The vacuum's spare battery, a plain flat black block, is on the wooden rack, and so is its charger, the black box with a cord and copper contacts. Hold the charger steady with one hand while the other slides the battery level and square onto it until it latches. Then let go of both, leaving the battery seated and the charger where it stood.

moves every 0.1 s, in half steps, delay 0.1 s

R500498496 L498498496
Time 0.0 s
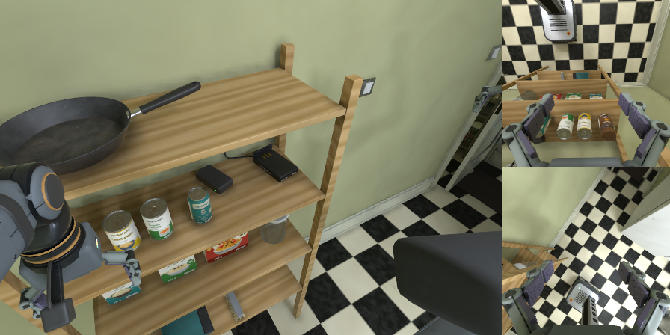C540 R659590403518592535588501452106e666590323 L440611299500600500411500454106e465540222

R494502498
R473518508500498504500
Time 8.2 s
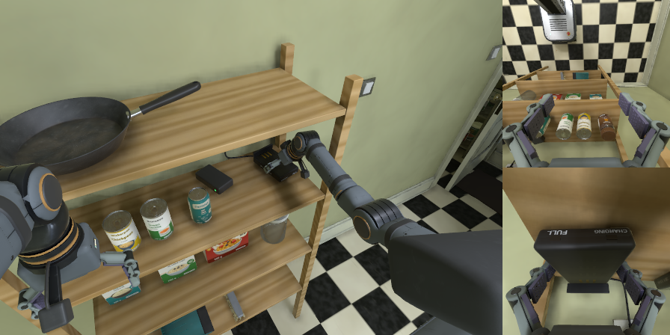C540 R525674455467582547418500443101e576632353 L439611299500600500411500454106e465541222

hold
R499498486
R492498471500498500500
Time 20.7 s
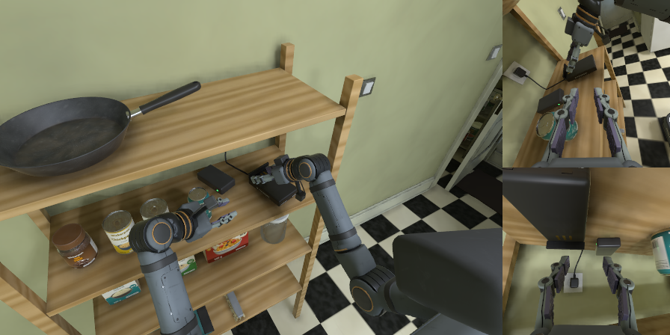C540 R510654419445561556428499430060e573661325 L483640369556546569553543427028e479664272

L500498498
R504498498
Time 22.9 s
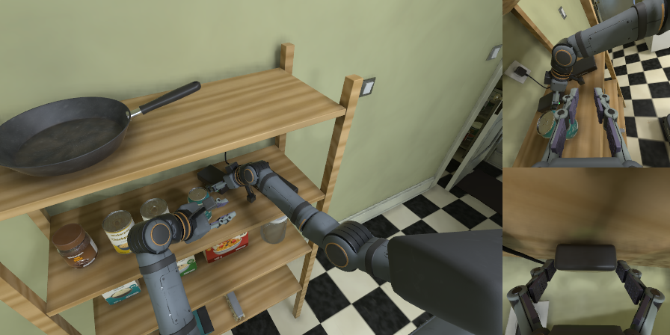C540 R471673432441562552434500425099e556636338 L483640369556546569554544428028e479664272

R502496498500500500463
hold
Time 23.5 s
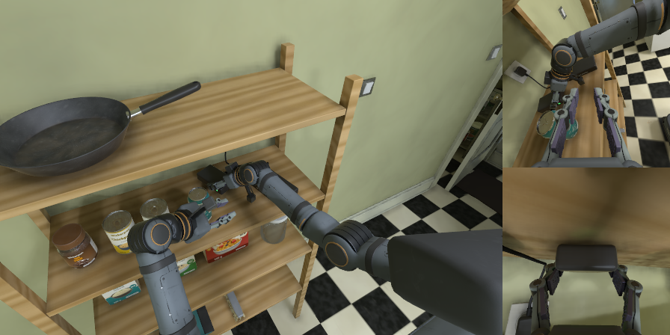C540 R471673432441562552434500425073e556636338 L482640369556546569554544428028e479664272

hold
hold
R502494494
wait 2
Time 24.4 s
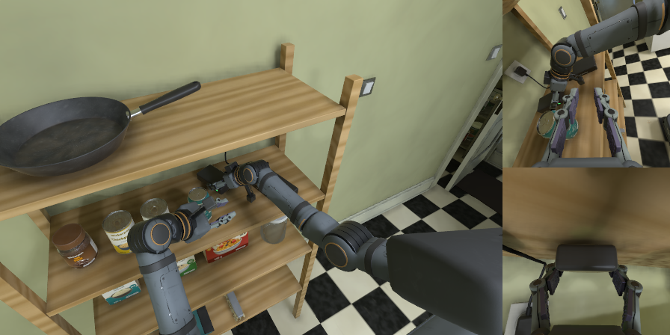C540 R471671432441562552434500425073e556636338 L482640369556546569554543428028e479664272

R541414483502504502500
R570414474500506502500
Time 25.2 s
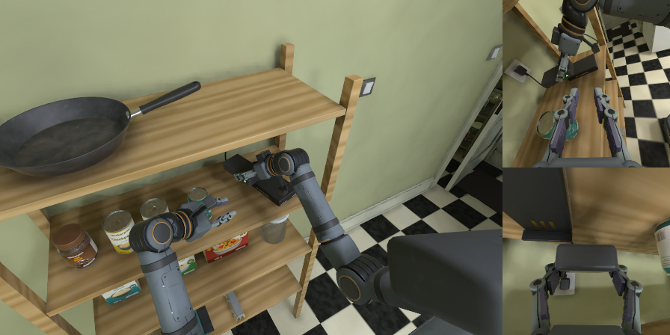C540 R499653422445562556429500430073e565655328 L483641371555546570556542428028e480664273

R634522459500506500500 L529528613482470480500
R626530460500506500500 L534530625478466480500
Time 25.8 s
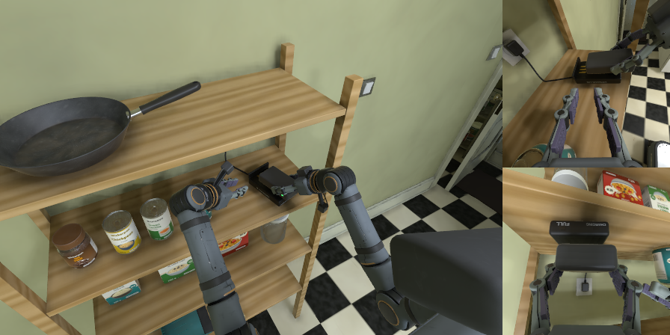C540 R527660414447562558426499433073e590669320 L490648399546550573576520438028e494655290

R521508490 L521538616477466484500
L512540597483470485500
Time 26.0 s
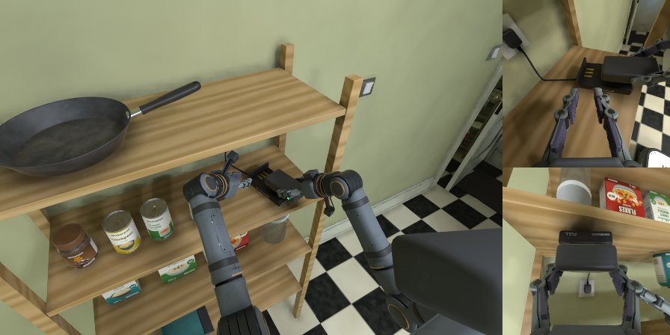C540 R533662412448562559425500434073e595670318 L493652412540555573584510447028e496649296

L506536575489474487500
L501522542495482492500
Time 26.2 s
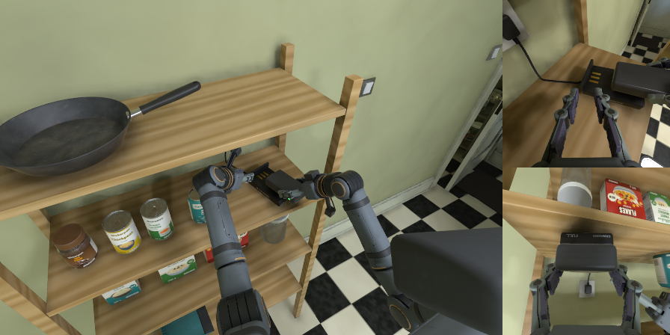C540 R533663412449562559425500434073e597670318 L494655421537557573588503453028e496642301

L499508518
hold
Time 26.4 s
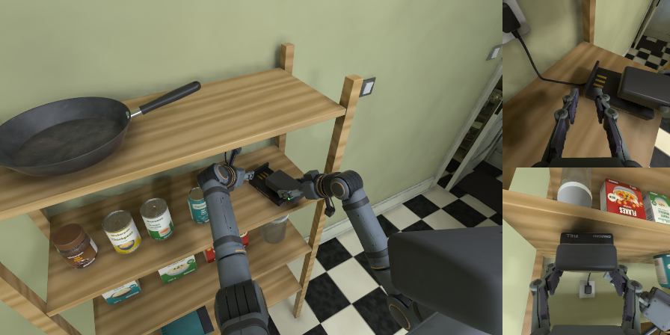C540 R533663412449562559425500434073e597670318 L495658425535557574590500457028e496638304

L498498496500498500500
R500496496502500502500 L498498494
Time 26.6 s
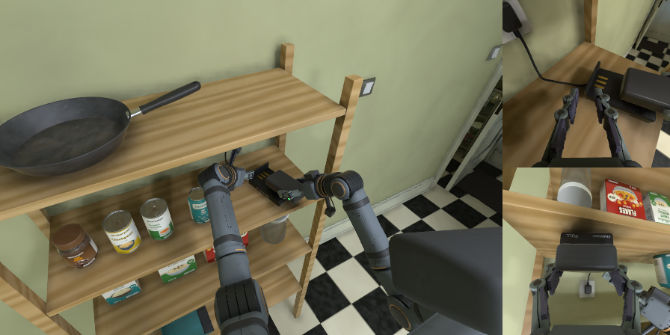C540 R533663412448562559425500434073e597670318 L495658426534557574591500458028e496637304

hold
hold
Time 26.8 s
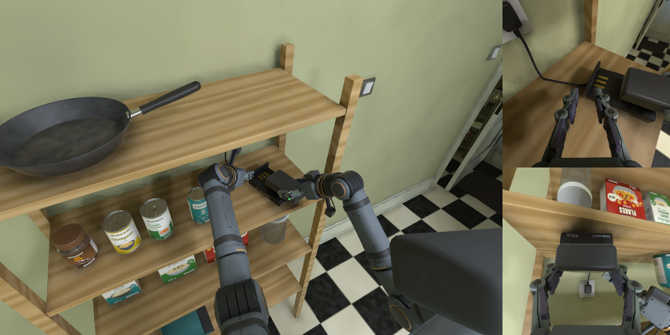C540 R533663412448562559425500434073e597670318 L495658425534557574591500458028e496637304

hold
hold
R498494496
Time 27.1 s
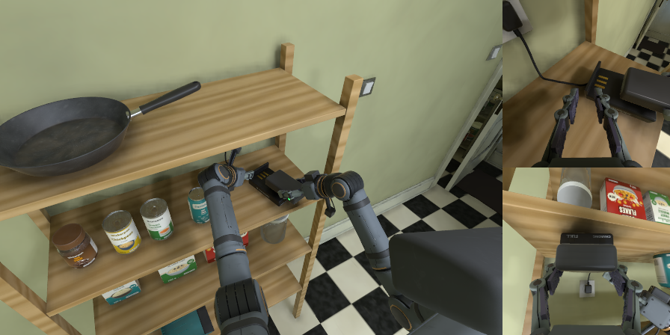C540 R533663412448562559425500434073e597671318 L494658426534558574591500459028e496637304

R496494496 L498494494
R494494496
hold
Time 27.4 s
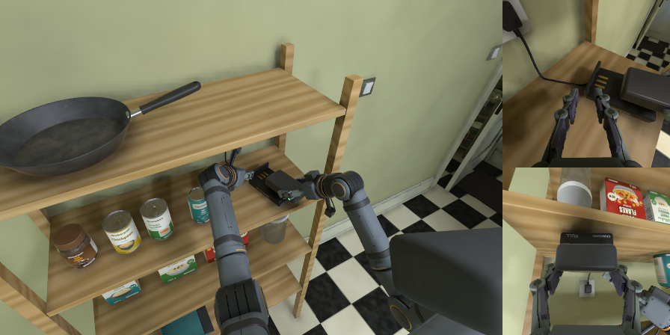C540 R533663412448562559425500434073e597671318 L494658425534558574591500459028e496637304

hold
hold
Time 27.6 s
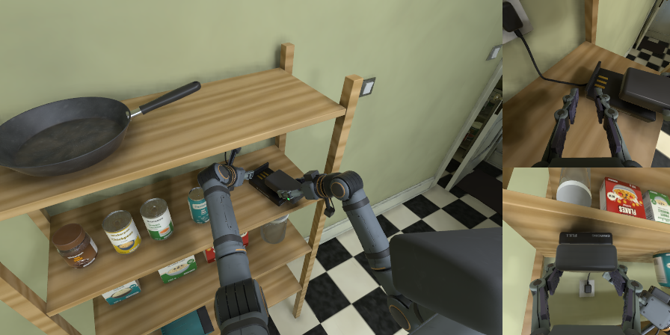C540 R532663412448562559425500434073e596671318 L494658425534558574591500459028e496637304

hold
L502508500500500500496
L503520506
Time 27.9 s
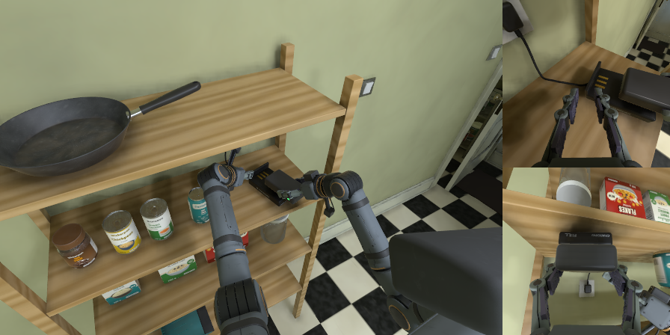C540 R532663412448562559425500434073e596671318 L494658425534558574591500459028e496637304

L507532511
L507536513
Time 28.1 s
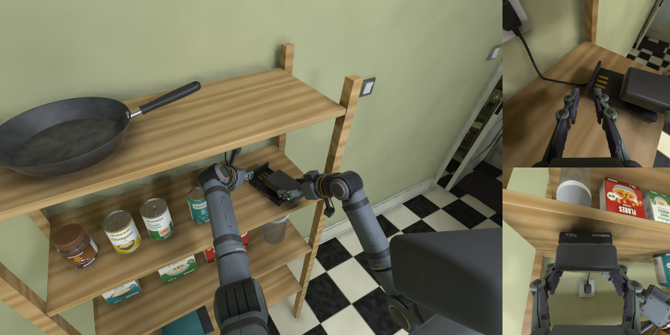C540 R532662412448562559425500434073e596671318 L495659426534558574591500458024e495636305

L507532509
L506524504
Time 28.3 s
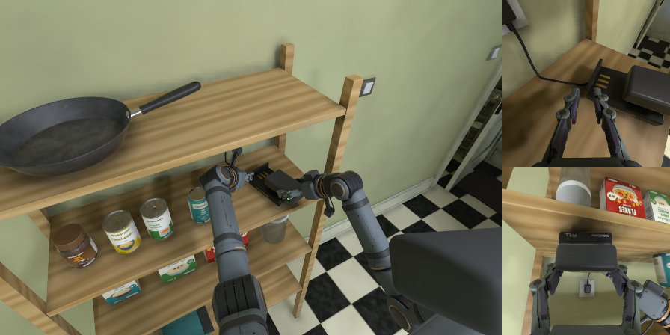C540 R532663412448562559425500434073e596671318 L495661427534558574591500458024e495634306

L504512500
L502506498
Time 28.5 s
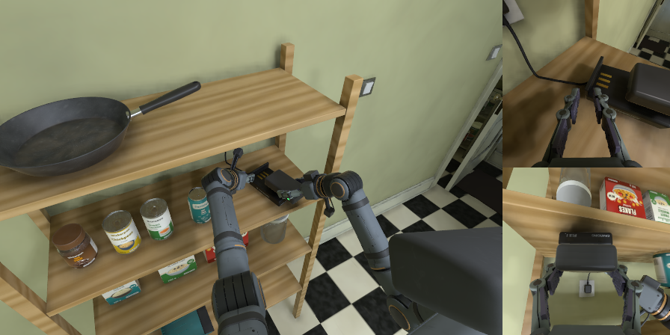C540 R532663412448562559425500434073e596671318 L496665429534558574591500458024e494633306

hold
hold
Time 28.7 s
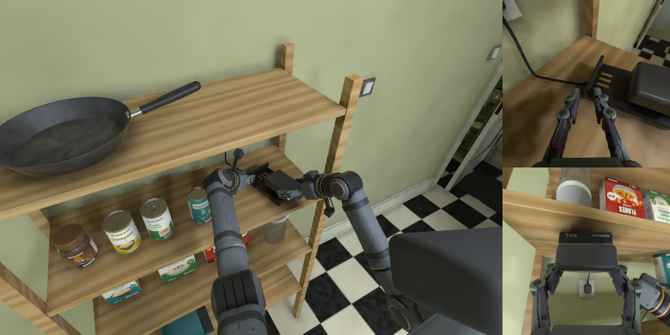C540 R532663412448562559425500434073e596671318 L496666429534558574591500459024e494632307

hold
L501496492500500500483
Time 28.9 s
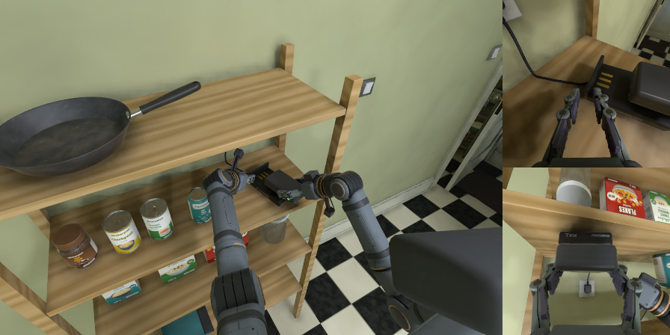C540 R532663412448562559425500434073e596671318 L496666430534558574591500459024e494632307

hold
hold
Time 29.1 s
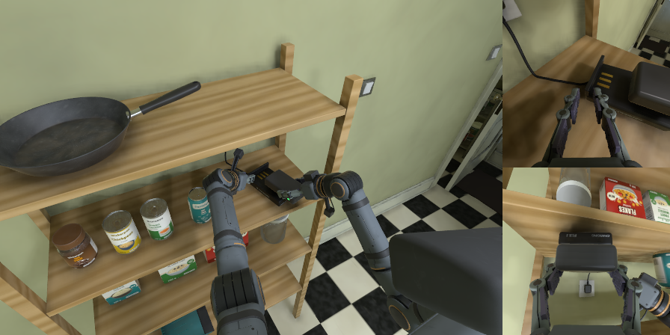C540 R532663412448562559425500434073e596671318 L496666430534558574591500459023e494632307

hold
L500496494
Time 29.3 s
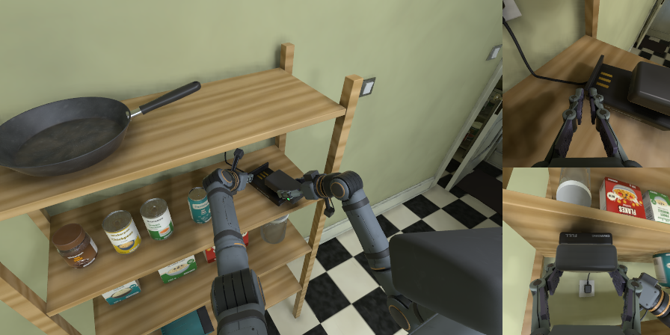C540 R532663412448562559425500434073e596671318 L496666430534558574591500459010e494632307

hold
hold
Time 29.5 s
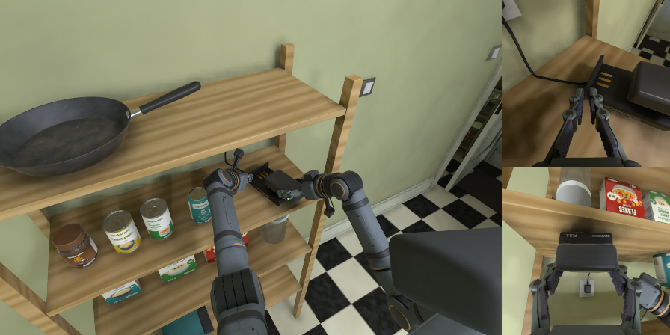C540 R532663412448562559425500434073e596671318 L496666430534558574591500459009e494632307

hold
R491506507
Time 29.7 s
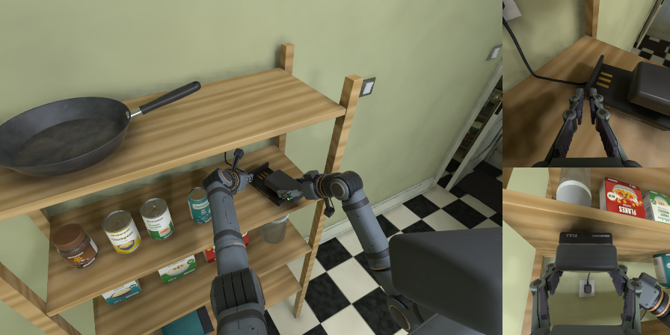C540 R532663412448562559425500434073e596671318 L496666430534558574591500458009e494631307

R480514518502502500500
R471514530
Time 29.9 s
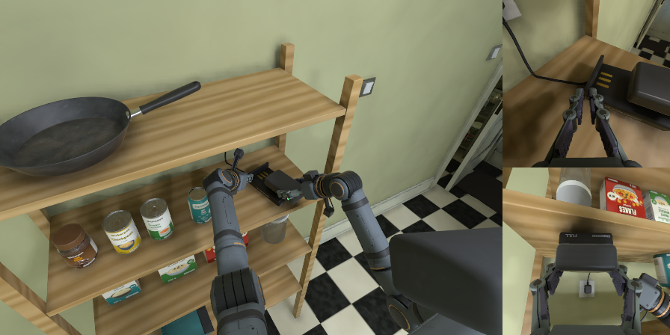C540 R532663413448562559425500434073e596670318 L496666430534558574591500458009e494631307

R465508533
R467500533
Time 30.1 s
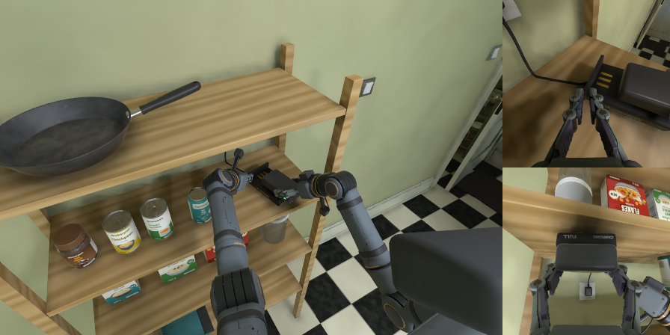C540 R529665416449562560424500435073e593670318 L496666430534558574591500458009e494631307

R469498530
R474496526
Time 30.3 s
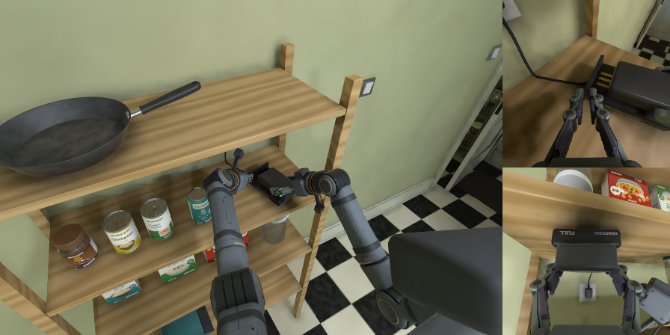C540 R526666419449562560424500435073e590669320 L496666430534558574591500458009e494631307

R478494520
R483494515
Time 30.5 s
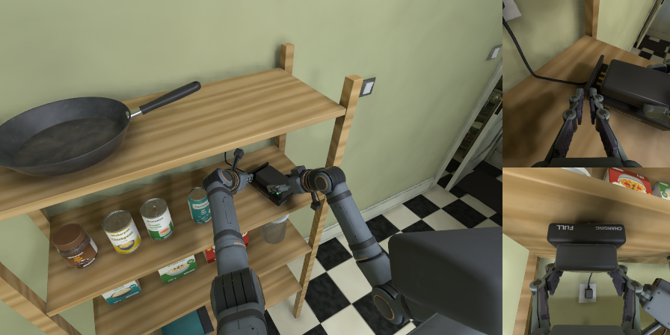C540 R524666421449562560424500435073e588667322 L496666430534558574591500458009e494631307

R489494509
R494498503
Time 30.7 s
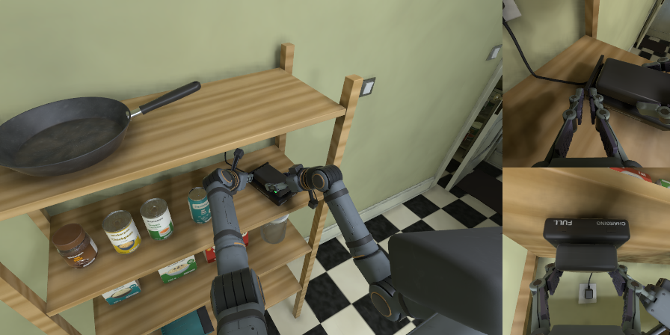C540 R523666423449562560424500435073e586666323 L496666430534558574591500458009e494632307

R498502500
R498506496
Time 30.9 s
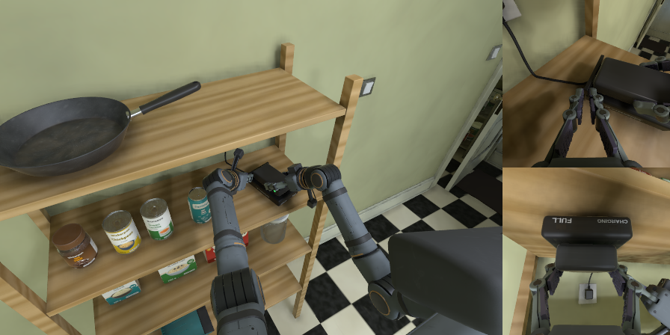C540 R522666424449562560424500435073e585666324 L496666430534558574591500458009e494632307

R500510496
R500514496
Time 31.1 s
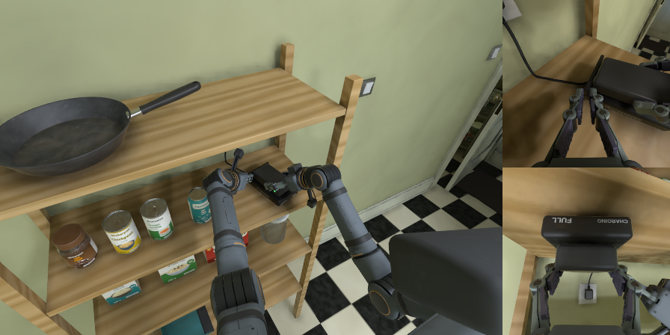C540 R522666424449562560424500435073e585666324 L496666430534558574591500459009e494631307

R500516496
R500518498
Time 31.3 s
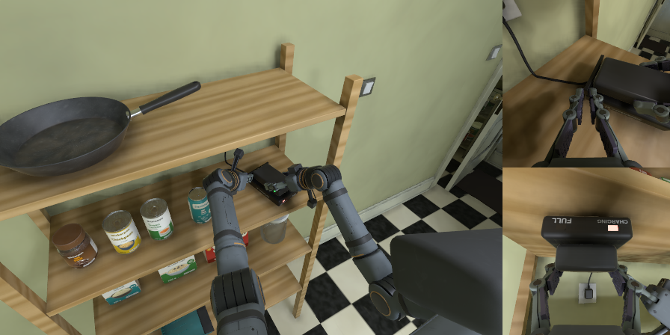C540 R522666424448561560424500434074e586666324 L496666429534558574591500459009e494631307

R498516498
R498512498
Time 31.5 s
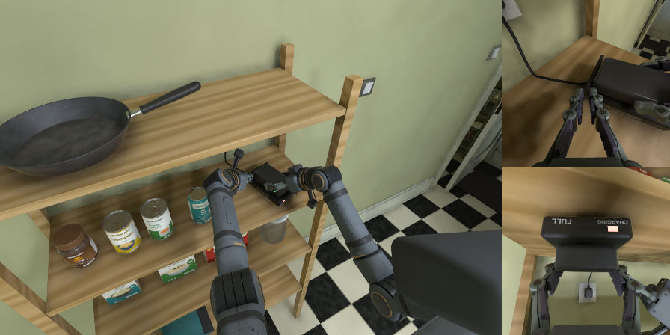C540 R522666423448560560425500434074e586666324 L496666429534558574591500459009e494631307

R498504498
R498500498
R498498498
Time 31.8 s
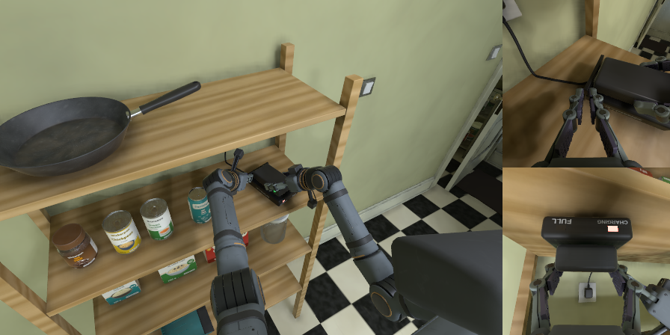C540 R522666423448560560425500434073e586666324 L496666429534558574591500459009e494631307

hold
hold
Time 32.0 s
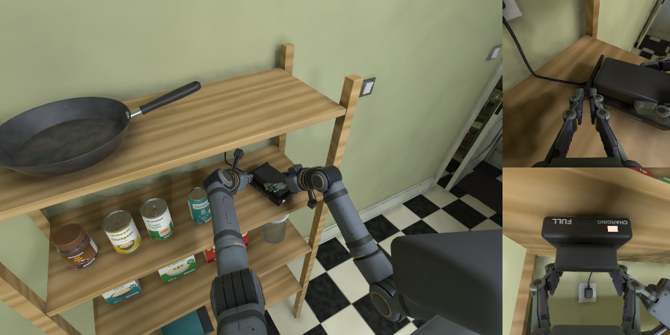C540 R522666423448560560424500435073e586666324 L496666430534558574591500459009e494631307

hold
L503496492
